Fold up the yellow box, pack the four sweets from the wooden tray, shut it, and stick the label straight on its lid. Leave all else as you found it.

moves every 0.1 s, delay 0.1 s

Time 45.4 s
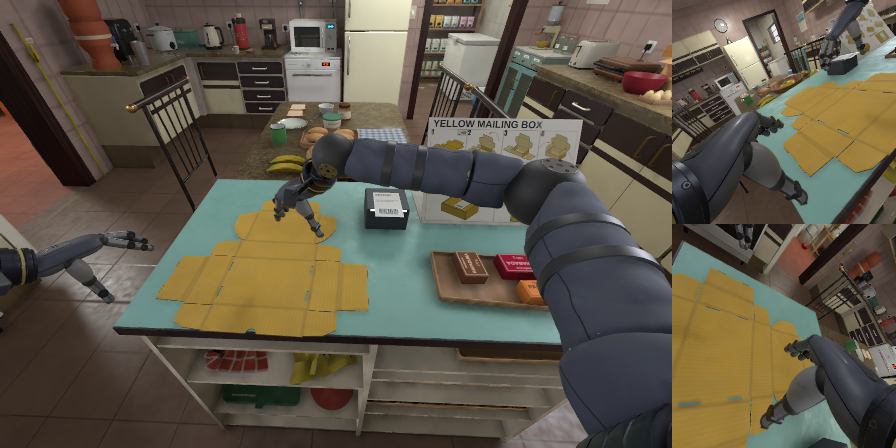C540 R478602371507599508416502554096t515488623i521606624m504606625r487607622l472604602e572554331 L399609347538590519460535415096t515512623i521394624m504394625r487393622l472396602e389604249 E481540

L550492540500510506500e510477540
L546492535500509507500e510476536
L541493531500508509500e511475533
L536493527500507510500e511474529
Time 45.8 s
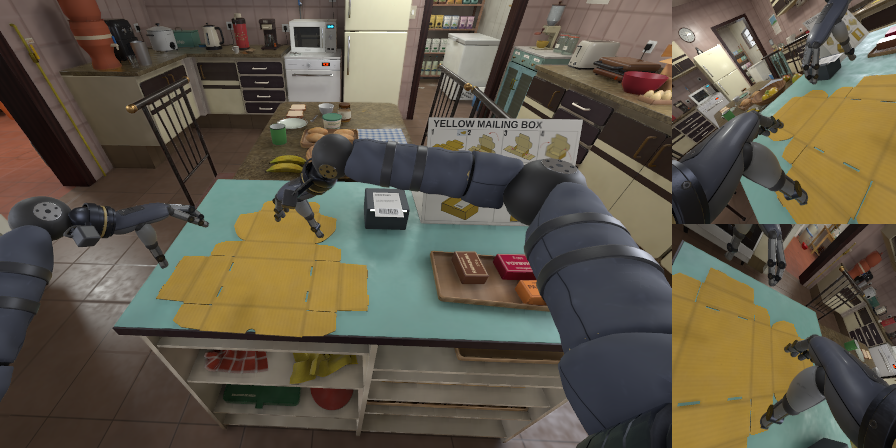C540 R478602371507599508416502554096t515488623i521606624m504606625r487607622l472604602e572554331 L419606364529595513444528422096t515512623i521394624m504394625r487393622l472396602e393593266 E481540

L531493523500505510500e510474525
L525492520501504510500e510475522
L520492517501504510500e510476519
L516493514501503510500e509479516
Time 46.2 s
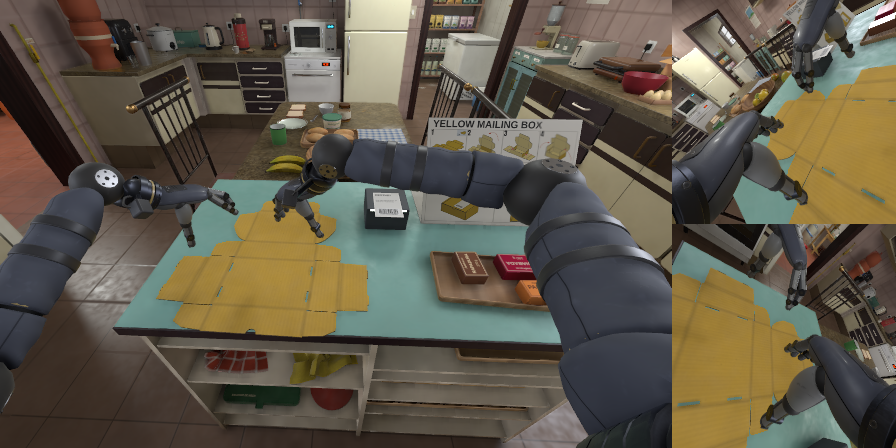C540 R478602371507599508416502554096t515488623i521606624m504606625r487607622l472604602e572554331 L430603373515598512435519427096t515512623i521394624m504394625r487393622l472396602e398581276 E481540

L512493513501502509500e508480513
L509493511501502508500e507481511
L507493508501501507500e506485508
L504495506501500506500e504489505
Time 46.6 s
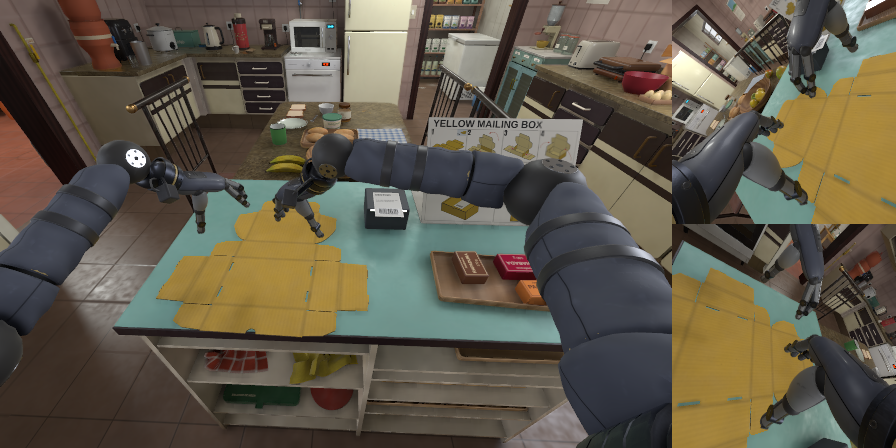C540 R478602371507599508416502554096t515488623i521606624m504606625r487607622l472604602e572554331 L434600378503599512431511429096t515512623i521394624m504394625r487393622l472396602e401573281 E481540

L502496505501500504500e503491504
L501498503501501502500
hold
hold
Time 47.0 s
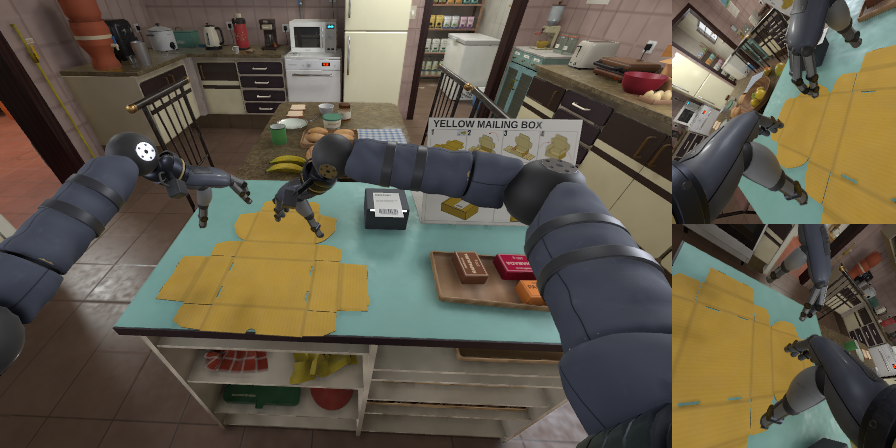C540 R478602371507599508416502554096t515488623i521606624m504606625r487607622l472604602e572554331 L434599380499599514430509429096t515512623i521394624m504394625r487393622l472396602e402571283 E481540

hold
Rt500498500i500503499m500501500
Rt500491496i500511495m500507497r500504498l500501499
Rt500483491i500516491m500515491r500509495l499507495
Rt502480486i500519487m500517488r500519488l499511492
Rt502484487i500516487m500516487r500519486l498519484
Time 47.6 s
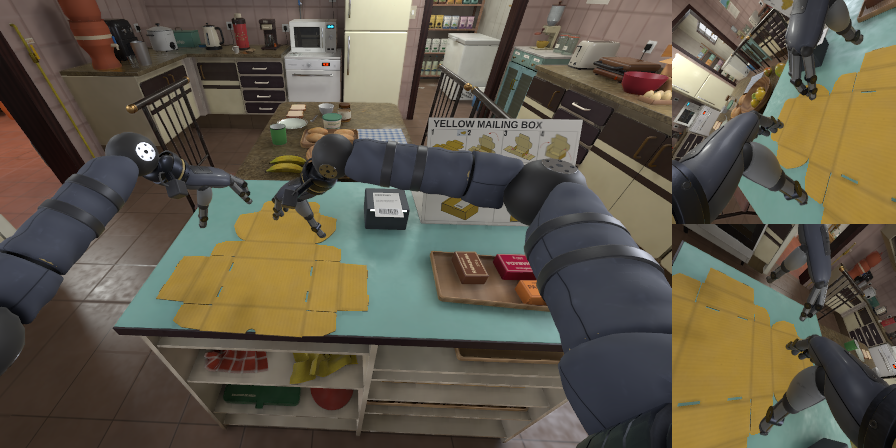C540 R478602371507599508416502554096t515476617i521616620m504616620r487613618l472606601e572554331 L434599380499599514430509429096t515512623i521394624m504394625r487393622l472396602e402571282 E481540

Rt500491491m500511490
Rt498497496i500505494r500507493l499508492
Rl499504495
Rl499504495
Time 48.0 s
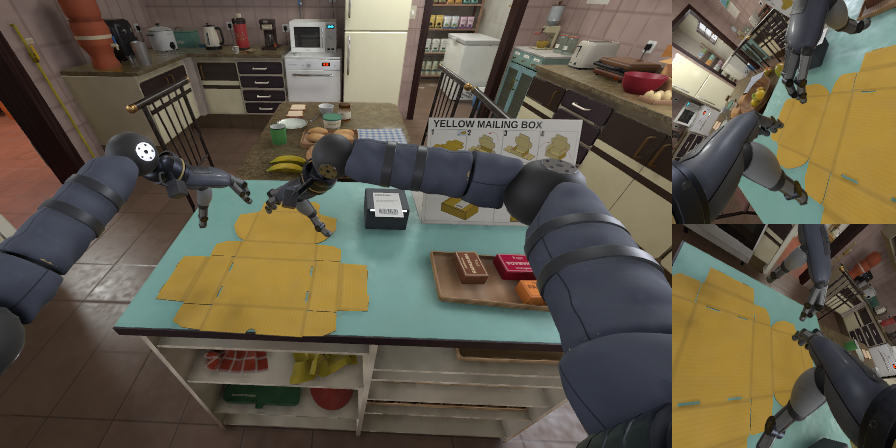C540 R478602371507599508416502554096t515464606i521630608m504630608r487630605l470622587e572554331 L434599380499599514430509429096t515512623i521394624m504394625r487393622l472396602e402571282 E481540

Rl499503496 Lt500502499i500497498m500499499
Rt500499500 Lt500509496i500489495m500493497r500497498l500499499
Lt500517490i500481488m500485491r500489494l499493495
Lt499519487i500479486m500483489r500485491l499489492
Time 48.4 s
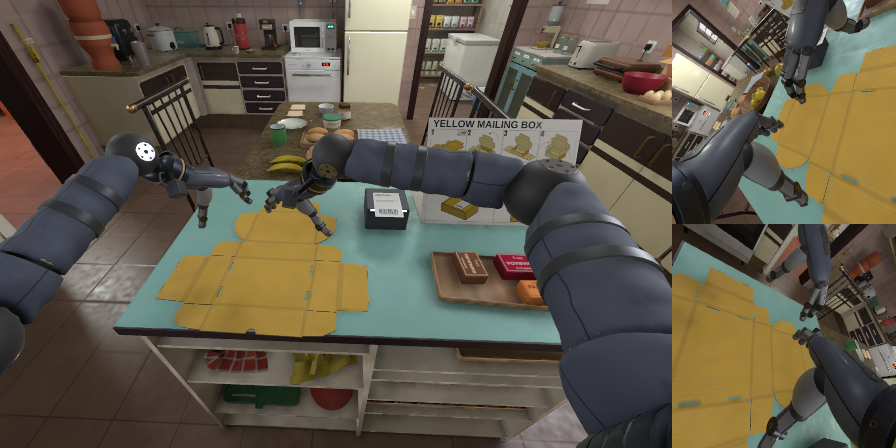C540 R478602371507599508416502554096t515464606i521630607m504630608r487631604l470624585e572554331 L434599380499599514430509429096t515517621i521390622m504390623r487392621l472396602e402571282 E481540

Lt500516488i500486489m500484487r500484489l498481484
Lt499509492i500492492m500489491
Lr500494494l499492492
Lm500497498r500494494l499496495
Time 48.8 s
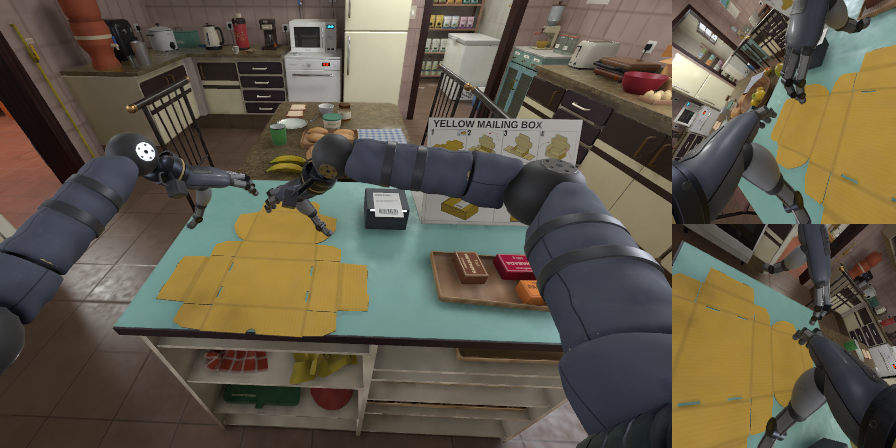C540 R478602371507599508416502554096t515463606i521630607m504630608r487631604l470624585e572554331 L434599380499599514430509429096t515536608i521372609m504371610r487374609l470379588e402571282 E481540

R500501499500499500500 L500501500t501500499m500499499r500495496l499496495
R499510495501492503500 L501515499l499497496
R498522490503482506500 L501532499
R499531489503480506500 L500540500
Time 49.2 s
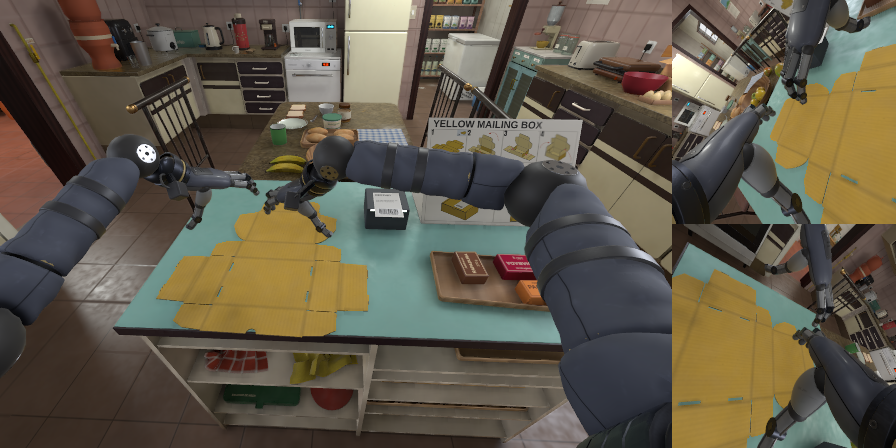C540 R478605369503599509411499546096t515463606i521630607m504630608r487631604l470624585e575558330 L435604380499599514430509429096t515536606i521370607m504370608r487369605l470376585e403575282 E481540

R499534491502483505500 L500539500500499500500
R499535494501489503500 L500536500
R500534497 L500534500
R500532499500499501500e500513498 L500531499
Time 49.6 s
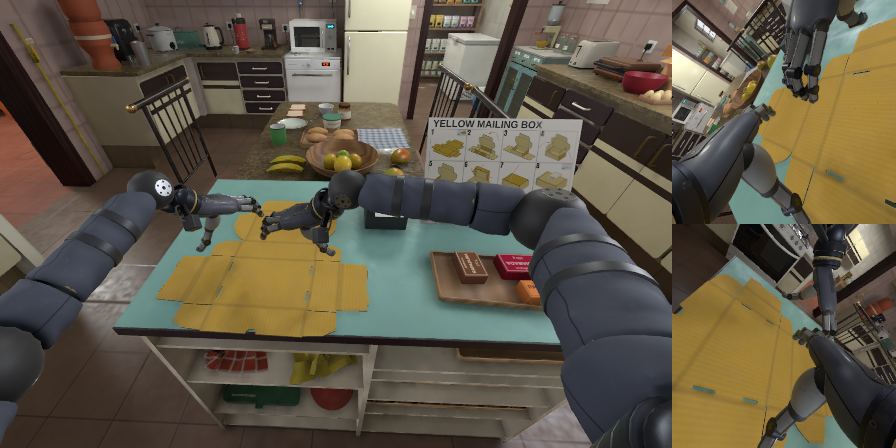C540 R477620366495599512404492525096t515463606i521630607m504630608r487631604l470624585e577568329 L434621380499599513430509429096t515536606i521370607m504370608r487369605l470376585e404582280 E481540

R500529500e498510499 L500528499
R500524500 L500523500
R500519500 L500518500
R500511500 L500510500
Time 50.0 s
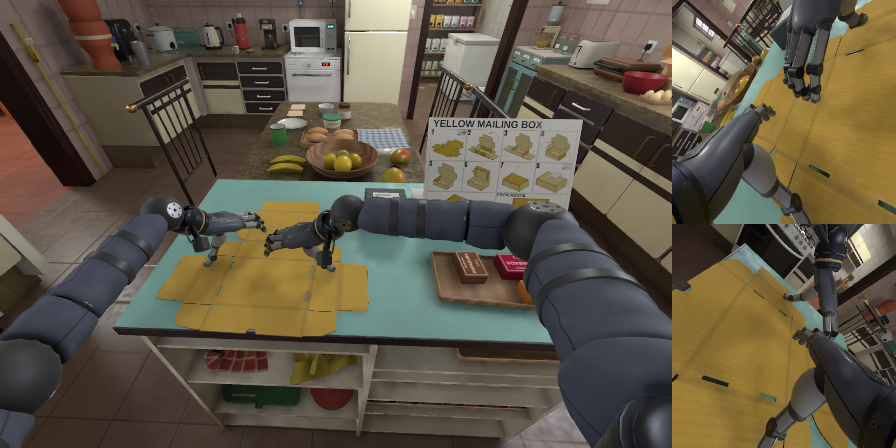C540 R477632366494599512404491525096t515463606i521630607m504630608r487631604l470624585e576572328 L435632379499599513430509429096t515536606i521370607m504370608r487369605l470376585e407587280 E481540

L500504500
R501503499500500500500t500501500
hold
hold
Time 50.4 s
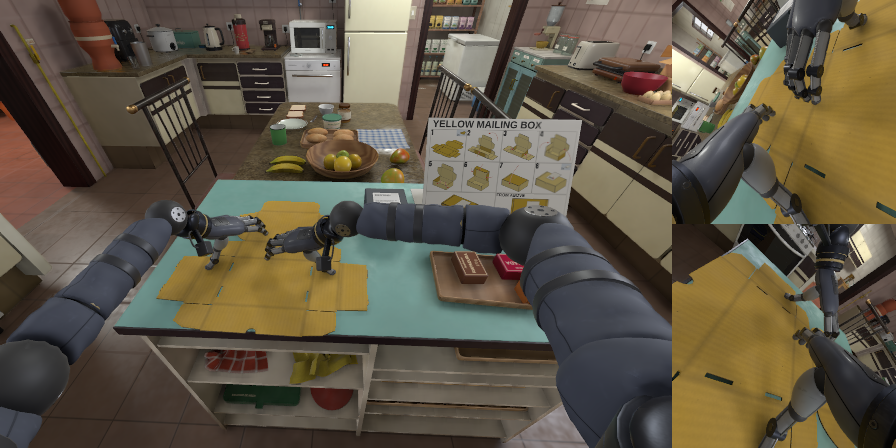C540 R477634366495599512403492525096t514463605i521630607m504630608r487631604l470624584e576572329 L435633380498599513430508429096t515537605i521370607m504370608r487369605l470376585e407587280 E481540

Rt502501501
R500502501 L499503499
R500502506 L498503496t501499502
R499502513t502501501 L497503491
R498502517t501502502 L496503488
